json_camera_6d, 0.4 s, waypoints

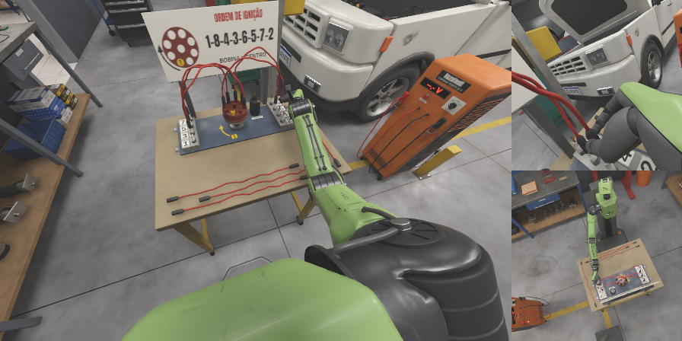R 124 -332 778, -55 -27 79, 76 -56 33, 3, tips 16 34 123, 16 58 125, 7 45 63, -10 42 56. Base. Head -18 56. Camera 599, 0 -56 -83
{"arm": {"position": [0.124, -0.332, 0.778], "rotation": [-0.352, -0.781, -0.515, 0.759, -0.560, 0.331], "gripper": 0.003, "thumb": [0.016, 0.034, 0.123], "index": [0.016, 0.058, 0.125], "middle": [0.007, 0.045, 0.063], "ring": [-0.010, 0.042, 0.056]}, "base": [0.000, 0.000, 0.000], "head": [-0.315, 0.977]}

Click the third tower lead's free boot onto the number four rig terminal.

{"arm": {"position": [0.121, -0.331, 0.787], "rotation": [-0.334, -0.796, -0.506, 0.764, -0.542, 0.348], "gripper": 0.000, "thumb": [0.018, 0.054, 0.116], "index": [0.019, 0.038, 0.117], "middle": [0.007, 0.045, 0.063], "ring": [-0.010, 0.042, 0.056]}, "base": [0.000, 0.000, 0.000], "head": [-0.315, 0.977]}
